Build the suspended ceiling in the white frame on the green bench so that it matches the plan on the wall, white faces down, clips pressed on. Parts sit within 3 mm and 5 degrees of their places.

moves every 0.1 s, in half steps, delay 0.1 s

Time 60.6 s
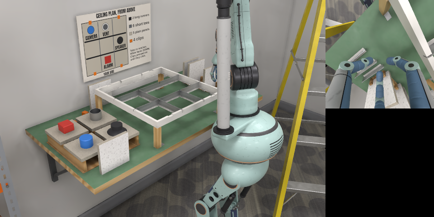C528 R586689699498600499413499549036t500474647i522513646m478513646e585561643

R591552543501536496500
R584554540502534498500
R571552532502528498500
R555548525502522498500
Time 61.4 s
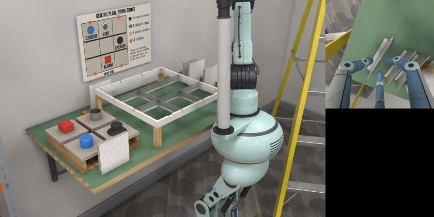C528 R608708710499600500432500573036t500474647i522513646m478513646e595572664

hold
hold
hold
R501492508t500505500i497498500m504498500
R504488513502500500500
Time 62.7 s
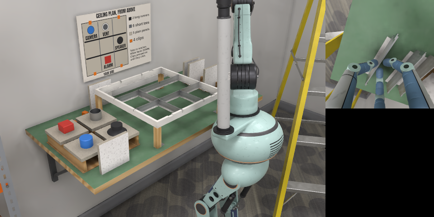C528 R609715711499600501432499573012t500488647i514508646m488507647e596577670

Rt500505500i496498500m505498500
R502502500t500500499i496497500m500500499
R502500498t500499499i496497500m499500499
Ri496497500
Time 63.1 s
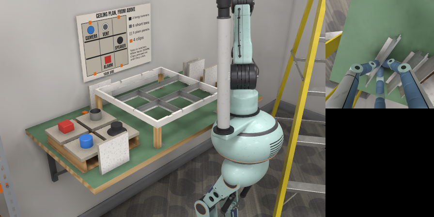C528 R609716711499600501432499573007t500490647i510507647m490507647e596577670

R500500500t500501500i499499500
Rt500513493i486491490m514491491
Rt500524485i474484477m528484479
Rt500531477i468480467m533480469
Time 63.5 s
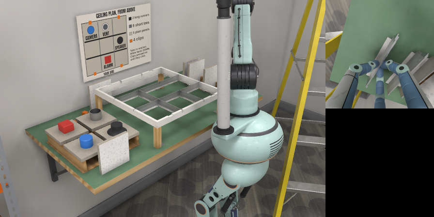C528 R609716711499600501432499573001t500491646i505505645m493505644e596577670

R500496500t500529478
R500476500500498500500t500528479
R493452497500496500500
R474434492500486500500
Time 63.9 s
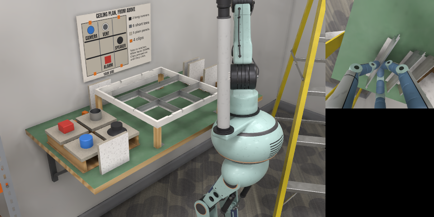C528 R608711711499600501431499572000t500492645i505505644m495505643e595574666

R453424488500474500500
R432422483498464500500
R419424480498456500500
R411426477498452502500
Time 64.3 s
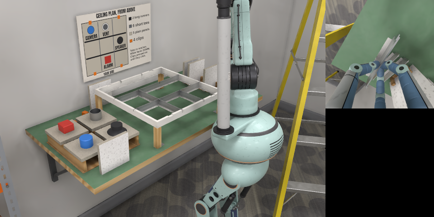C528 R595694707500600500415499552000t500492645i505505644m495505643e588565651

R409430477498450502500
R406436476498450500500
R410446475498454500500
R442466484498470502500
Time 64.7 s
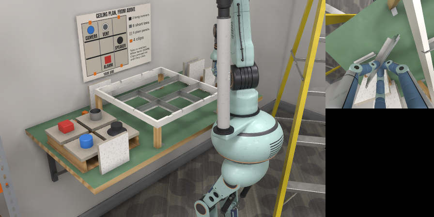C528 R575680701500600500402500518000t500492645i505505644m495505643e582559637

R479488496
Rm529481471
hold
R491498497498496502500
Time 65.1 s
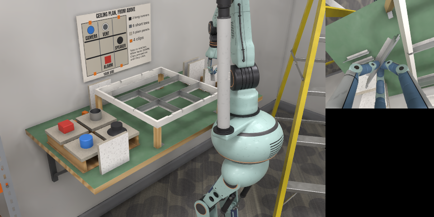C528 R572678701499600499401499513000t500492645i505505644m495505643e582559636

R453490484500480502500
R412482471502462500500
R391484460502454500500
R389494457502454502500
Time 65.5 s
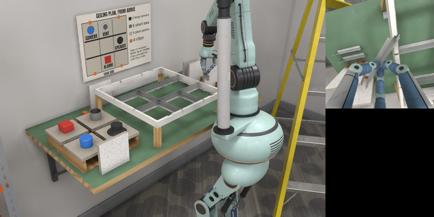C528 R557676695499600500401499490000t500492645i505505644m495505643e579558632

R391500456502456502500
R388502455502456502500
R388498455500456502500
R392492454500456502500
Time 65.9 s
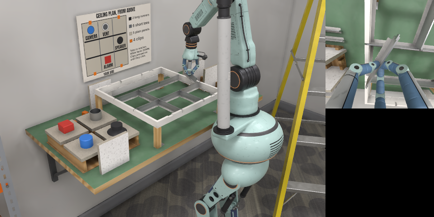C528 R533675685499600501409500458000t500492645i505505644m495505643e574559630

R403488456498460502500
R412490459498464500500
R431500467498472500500
R447514475498478500500
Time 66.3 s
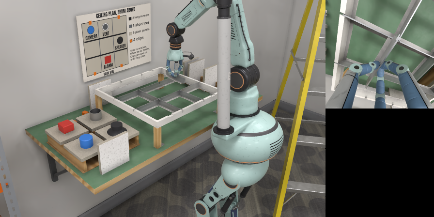C528 R514674676500600501423500436000t500492645i505505644m495505643e568560630

R471526487498488502500
R489530496500496502500
R498520498
hold
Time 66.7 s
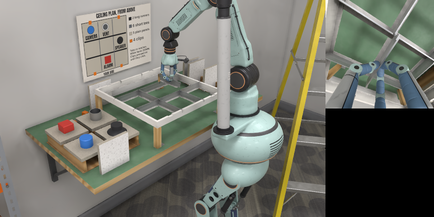C528 R510679674499600501427500432000t500492645i505505644m495505643e564562632

hold
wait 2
R500504502500500502500
R500508502503500506500
R500512500505500507500
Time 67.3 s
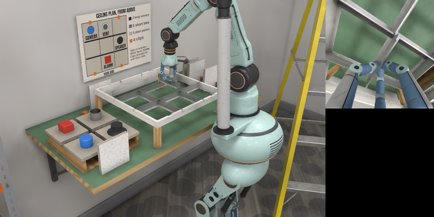C528 R510680674498600501427499432000t500492645i505505644m495505643e564562632

R502512498507500507500
R505508495505500505500
R507504493
R504506497495500495500
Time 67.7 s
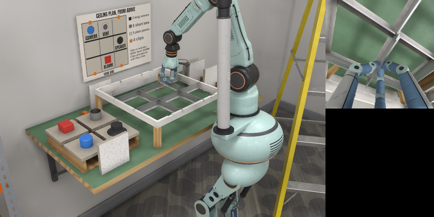C528 R510682674494600505427499432000t500492645i505505644m495505643e565561631

R498512502490500492500
R496518503490500492500
R498522502495500495500
R498522502
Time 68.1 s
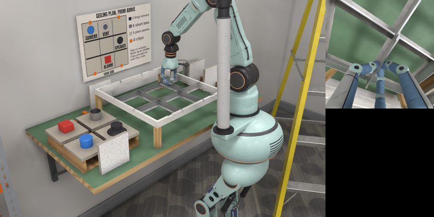C528 R510685674499600500427499432000t500492645i505505644m495505643e561564635

R498520502
R498516500
R500514500
R500508500
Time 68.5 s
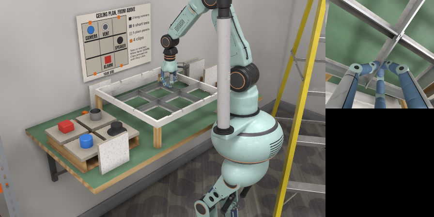C528 R510689674499600499427499432000t500492645i505505644m495505643e559565637

Rt500527480
hold
hold
Rt500515492i482489487m517489488
R500500500t500501500i499500500m501500500
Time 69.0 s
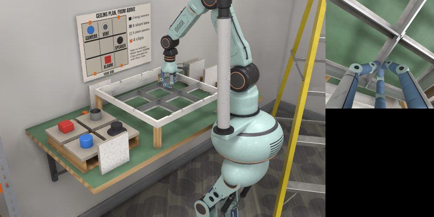C528 R510689674499600499427499432000t500492645i505505644m495505643e559565637

R500498500t500498500i502501500m498501500
R500494500t500496499i503502499m497502499
R500476500t500489500i509505500m491504501
R502458500500502498500t500483500i513506501m487506502
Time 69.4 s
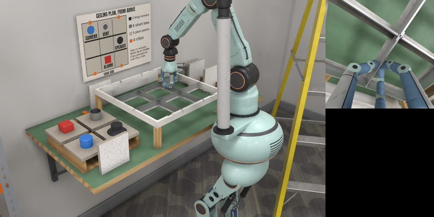C528 R510687674499600499427499432009t500486645i509508645m491508644e560564636

R513458506500506498500t500488501i512505502m488505503
R527466514500512500500i508503502
R547474526500524500500i504501501m496501501
R567484537500534500500
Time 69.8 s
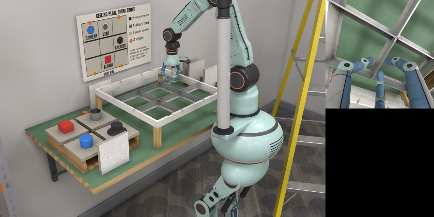C528 R516679677499600499420499440034t500474646i521513647m479512646e566561633

R583490546500542500500m498500500
R592496551500544498500i501500500
R596500552500546498500
R599504554500550498500
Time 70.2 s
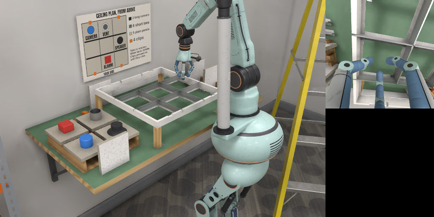C528 R535678688499600499405498469035t500474646i522513647m478512647e573560633

R596508552500550498500
R594514552502548498500
R594522552502548498500
R592530551502548498500
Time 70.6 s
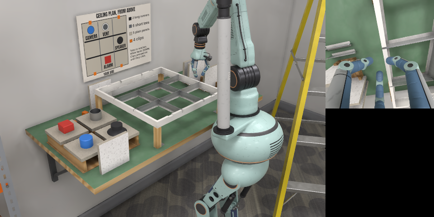C528 R556681700498600499400498505035t500474646i522513647m478512647e577560639

R590536551502550498500
R588542552500550498500
R586546552500548498500
R585548554502548498500
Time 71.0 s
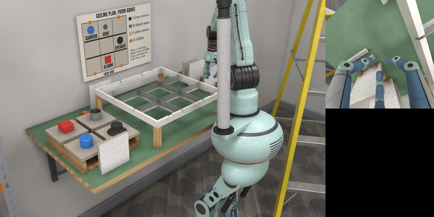C528 R575689711498600499409499541035t500474646i522513647m478512647e581565651

R580550553502546498500
R574552550502542498500
R562550542502536498500
R546548533502526498500
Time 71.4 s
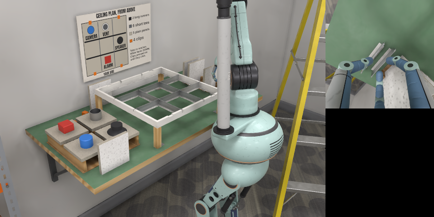C528 R590699721498600500424499565035t500474646i522513647m478512647e586571661

R526542520502516498500
R510534508
R502518502502502500500
hold
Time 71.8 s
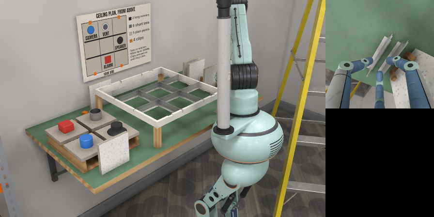C528 R595707725499600500431499573035t500474646i522513647m478512647e589577670

R500500500
hold
hold
R503504504t500504500i495497500m504498500
R505512505
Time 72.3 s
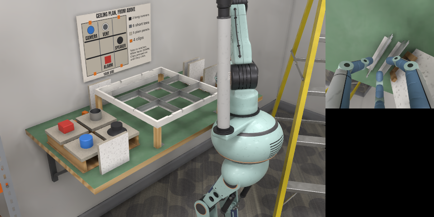C528 R595707725499600501431499573035t500474646i522513647m478512647e589577670

R505522503t500504500i495497500m504498500
R502530500t500504500i495497500m504498500
R500532498t500504500i495497500m504498500
R500526498t500504500i495497500m504498500
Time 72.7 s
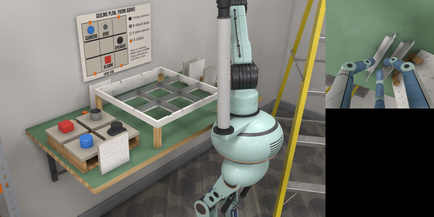C528 R595713725499600500431499573021t500480646i515508647m483510647e589580674

R500518498t500504500i495497499m505498500
R500510500t500504500i495497499m504498500
R502504500t500504500i495497500m505497500
Rt500504500i496498500m505497500
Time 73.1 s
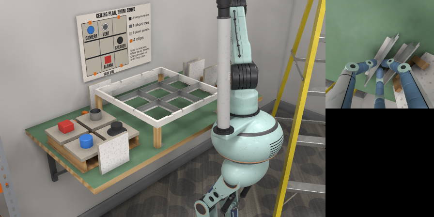C528 R595716725499600501431499573011t500485646i510506646m487508647e589582675

R502500498t500504500i496498500m505497500
Rt500504501i495497500m505497500
Rt500499500m505497500
Rt500506497i492495495m508495495
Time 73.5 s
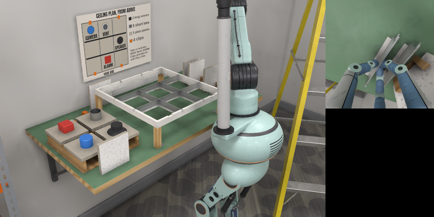C528 R596716725499600501431499573003t500487647i506504648m493504648e589582675

Rt500518489i478487482m522487483
Rt500529481i467481467m532481468
R500496500t500530478i465480463m534481464
R500476500m534481465
R495454497t500529479
